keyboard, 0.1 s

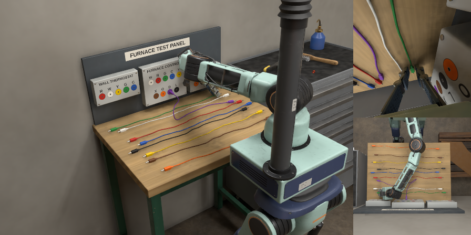R 146 761 1629, 47 82 33, -57 0 82, 21. Base. Camera 785, -3 48 88, 100 6 0

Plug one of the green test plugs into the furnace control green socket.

> x10
